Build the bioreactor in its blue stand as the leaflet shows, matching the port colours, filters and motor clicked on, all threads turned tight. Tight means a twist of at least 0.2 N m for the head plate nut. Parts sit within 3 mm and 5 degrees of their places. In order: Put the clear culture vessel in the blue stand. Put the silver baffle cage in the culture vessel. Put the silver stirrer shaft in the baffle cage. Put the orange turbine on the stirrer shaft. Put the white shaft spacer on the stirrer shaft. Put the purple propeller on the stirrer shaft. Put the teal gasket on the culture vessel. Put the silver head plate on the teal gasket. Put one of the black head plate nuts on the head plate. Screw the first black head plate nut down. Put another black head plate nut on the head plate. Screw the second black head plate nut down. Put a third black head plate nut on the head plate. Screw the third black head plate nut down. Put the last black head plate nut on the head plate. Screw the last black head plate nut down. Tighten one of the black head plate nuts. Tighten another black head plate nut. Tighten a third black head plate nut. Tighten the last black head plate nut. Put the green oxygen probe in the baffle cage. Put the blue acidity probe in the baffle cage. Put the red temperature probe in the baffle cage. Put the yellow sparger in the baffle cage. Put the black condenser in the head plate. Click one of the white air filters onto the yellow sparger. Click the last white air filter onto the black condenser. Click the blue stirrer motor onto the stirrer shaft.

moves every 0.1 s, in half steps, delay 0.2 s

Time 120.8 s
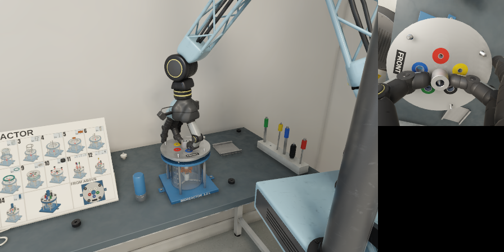C521 R494592437500600502438499578031t500470658i530597675m500524660r470598675e568446391

Rt500502500i500513490r500511492
Ri500508493r500507494
Ri500504496
Ri500503497r500502498
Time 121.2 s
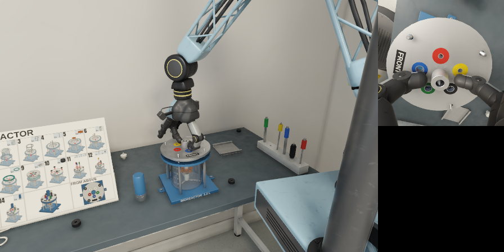C521 R494592437500600502438499578041t500466657i530620661m500531660r470621660e568446391

Ri500503497r500504496
Ri500503497
Ri500503497
Ri500503497r500505496
R502490501i500503497
R502470501r500503497
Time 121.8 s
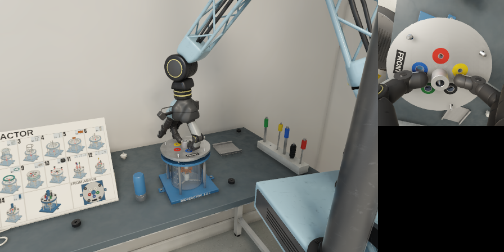C521 R494592437500600502438499578040t500467658i530619662m500531660r470622660e568446391

R501454498i500506494
R501450498
R500462500
R499480502
